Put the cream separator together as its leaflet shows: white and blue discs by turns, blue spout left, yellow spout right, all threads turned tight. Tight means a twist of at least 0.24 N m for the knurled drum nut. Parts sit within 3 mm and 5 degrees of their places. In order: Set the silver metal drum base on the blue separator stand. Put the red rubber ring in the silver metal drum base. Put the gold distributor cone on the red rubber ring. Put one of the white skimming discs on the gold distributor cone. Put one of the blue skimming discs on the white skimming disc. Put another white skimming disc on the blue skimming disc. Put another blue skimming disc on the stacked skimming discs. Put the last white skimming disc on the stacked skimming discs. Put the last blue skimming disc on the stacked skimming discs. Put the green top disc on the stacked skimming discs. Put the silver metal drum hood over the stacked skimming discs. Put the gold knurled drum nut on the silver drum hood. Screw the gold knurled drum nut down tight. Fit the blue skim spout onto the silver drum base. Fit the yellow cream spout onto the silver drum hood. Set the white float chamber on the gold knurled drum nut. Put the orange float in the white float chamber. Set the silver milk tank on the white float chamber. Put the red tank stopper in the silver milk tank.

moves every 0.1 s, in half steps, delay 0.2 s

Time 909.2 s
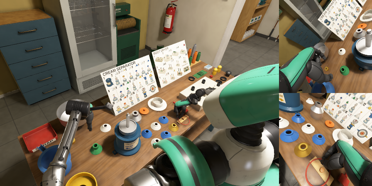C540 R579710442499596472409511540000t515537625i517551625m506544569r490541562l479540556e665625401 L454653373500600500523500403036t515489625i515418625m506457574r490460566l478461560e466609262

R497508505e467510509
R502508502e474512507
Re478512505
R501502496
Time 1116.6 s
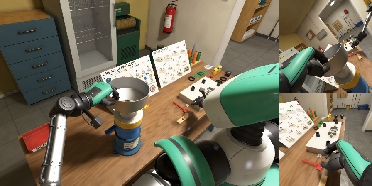C540 R603688452455575549574500567015t515532625i524561626m506562625r490540566l478539559e683621390 L484614369530581549453558434000t515460624i523445625m506444625r490457556l478458551e475607248

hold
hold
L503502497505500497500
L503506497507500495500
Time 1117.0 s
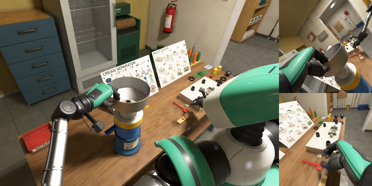C540 R603688452455575549574500567015t515532625i524561626m506562625r490540566l478539559e683621390 L484614369530580552452560435000t515460624i523445625m506444625r490457556l478458551e476608248

L503512497e484514517
L501514496e481516520
L501516496502500500500e484512519
L501518496e484510519
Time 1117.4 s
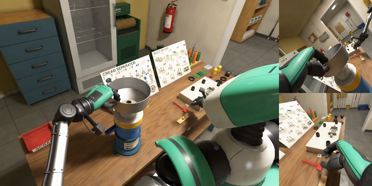C540 R604688452455575549574500567015t515532625i524561626m506562625r490540566l478539559e683621390 L484616369532578554454562437000t515460624i523445625m506444625r490457556l478458551e476610247

L501514496
hold
hold
hold
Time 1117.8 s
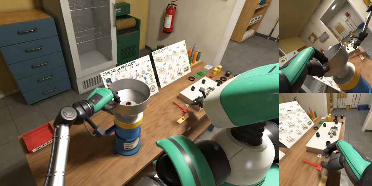C540 R603688452455575549574500567015t515532625i524561626m506562625r490540566l478539559e683621390 L484618369531578554453562437000t515460624i523445625m506444625r490457556l478458551e476612247

hold
L497500495
L493498496e481504522
L493498496e477512528
L495498497
hold
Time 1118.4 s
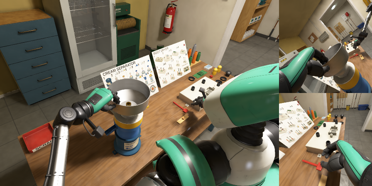C540 R604688452455575549574500567015t515532625i524561626m506562625r490540566l478539559e683621390 L484618369531578554453562437000t515460624i523445625m506444625r490457556l478458551e476612247

hold
L505502497
L507502495t502488496i499508497m500506497
L507504495
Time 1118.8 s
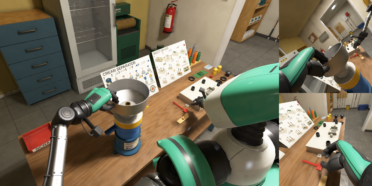C540 R603688452455575549574500567015t515532625i524561626m506562625r490540566l478539559e683620390 L483618369531578554453562437000t515460624i523445625m506444625r490457556l478458551e475614248

hold
hold
hold
Rt500499500i500502500
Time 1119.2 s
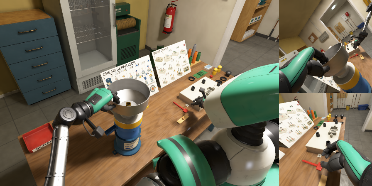C540 R603688452455575549574500567015t515532625i524561626m506562625r490540566l478539559e683620390 L484619369531578554453562437000t515460624i524446625m506444625r490457556l478458551e476614247

Rt500490502i499513503m499493494
Rt500474502i499529502m499482476
Rt500463499i496536499m500483460
Rt501467496i493529495m501491463
Ri494516496m501500476
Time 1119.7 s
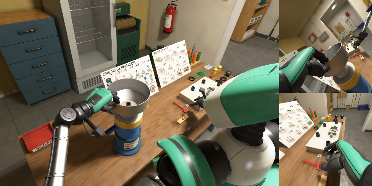C540 R603688452455575549574500567036t515514627i523583629m505547608r490540566l478539559e683620390 L484619369531578554453562437000t515460624i524446625m506444625r490457556l478458551e476614247

Rt500491498i495506498m501501489
hold
Rm500500498
hold
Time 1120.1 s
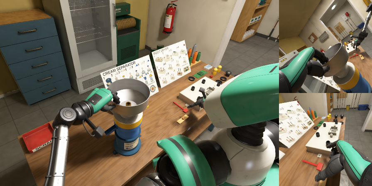C540 R603688452455575549574500567072t515488623i516605624m506544576r490540566l478539559e683620390 L484619369531578554453562437000t515460624i524446625m506444625r490457556l478458551e476614247

R503518497t500505501i500495501 Lt501494498i499504499m500503499
R503546497t500511501i500489501 Lt500501500i500501500m500501500
R503570497t500515501i500489500e479540514 L500500498500500500500i500499500m500499500
R500574498t500513500i500493499e477550511 Lt500502500i500499500m500498500
R500560498t500513500i500492499e477544509 Lt500502500i500498500m500498500
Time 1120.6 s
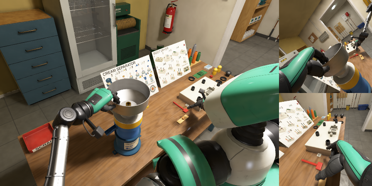C540 R604692452456575549574500567062t515493624i515597626m506544574r490540566l478539559e682622390 L484619369531578554453562437001t515461624i524445626m506444626r490457556l478458551e476614247

Rt500503500i500498500 L501500496t500502500i500497500m500497500
R500508498t500507500i500492500m500500499r500500499l500500499 L501490496t500509500i500491499m500492499r500501504l501502502
Rt500504500i500496500m500500499r500500501l501500500 L501472496t500515500i500486499m500487499l500501502
Rr500501500 L499452496500498502500t500518500i500483500m500484500r500502507l500501504
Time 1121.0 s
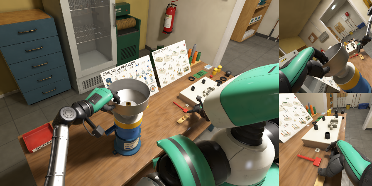C540 R604703452455575549574500567042t515508624i515587625m506544574r490540566l478539559e679629391 L484618369531578554453562437007t515463624i524442626m506441626r490457556l478458551e475614247

Rt500509500i500491500m500500498r500501498l500500499 L497442497497492503500t500518500i500482500m500483500r500500504l500501503
Rt500500501i500498500m500500501r501500500l500500501 L487448495493484505500r500499503l501502504
Rt500499500i500501500r500499501l500500501 L471470493487474505500t500507500m500494500r500500502l501502503
L457492490482468506500l501501504
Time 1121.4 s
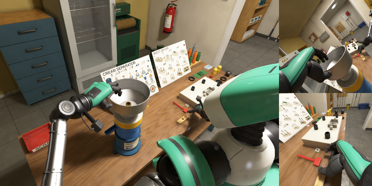C540 R604703452455575549574500567033t515514624i515581625m506544573r490541565l479539559e679629391 L483610369529579554454561435044t515482624i524423625m506423625r490459562l478460555e474613249

L453506490482464508500l501500502
Rt500499500 L453514490480464508500r500501501
L453518492480466506500l500499501
L453520492481466504500r500501501
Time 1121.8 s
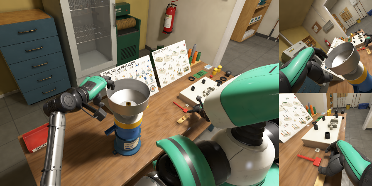C540 R604703452455575549574500567035t515513624i515581625m506544574r490540566l479539560e679629391 L475607368515586549466551421057t515489624i524417625m506417625r490459565l479461559e475610247

L455522492481466504500
L455524492479464502500
L455526492480464500500
L457528492480464500500
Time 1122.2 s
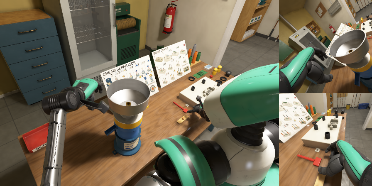C540 R604703452455575549574500567035t515512624i515581625m506544574r490540566l479539560e679629391 L465611366502592539486538409057t515489624i524417625m506417625r490460566l479461560e477606246

L457528492480466500500
L459530493480466498500
L459532493480466496500
L459536493481464494500
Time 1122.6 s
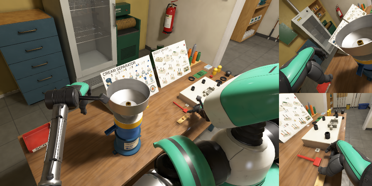C540 R604703452455575549574500567035t515512624i515581625m506544574r490540566l479539560e679629391 L456616365495597524510525404057t515489624i524417625m506417625r490460566l479461560e476601248

L461538493481464492500
L466542495481466492500
L472546496481466492500
L480538496485472493500
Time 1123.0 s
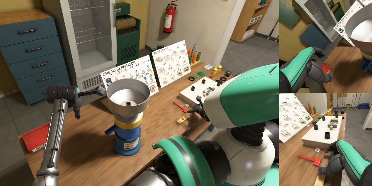C540 R604703452456575549574500567035t515512624i515581625m506544574r490540566l479539560e679629391 L447623364496599510534511407057t515489624i524417625m506417625r490460566l479461560e473599253

L491522494
hold
hold
hold
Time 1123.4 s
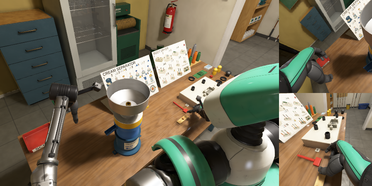C540 R604703452456575549574500567035t515512624i515581625m506544574r490540566l479539560e679629391 L443630364501600500551499414057t515489624i524417625m506417625r490460566l479461560e470599257

hold
hold
R488520510500504500500t500505500i500495500e470528514
R475538521502508500500e453550518 L501500496
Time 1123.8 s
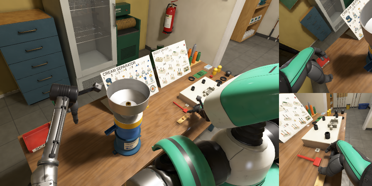C540 R604703452455575549574500567035t515512624i515581625m506544574r490540566l479539560e679629391 L443630363500600500551500414057t515489624i524417625m506417625r490460566l479461560e470599257

R470548526t500505500i500495500e447558517
R474542523t500504500i500495500e456548513
R484530517t500504500i500495500e468536507
R492518508t500504500i500495500e476526505
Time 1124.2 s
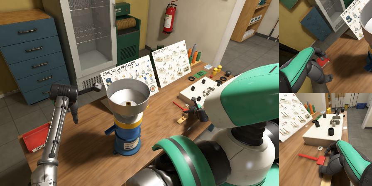C540 R599710457457574551576499565028t515517625i515576625m506544574r490540566l479539560e674636393 L443630364500600500551500414057t515489624i524417625m506417625r490460566l479461560e470599257

R497506503500500502500t500504500i500495500e483514502
Rt499504500i500495500
Rt499505500i500495500
Rt500502499i500498499
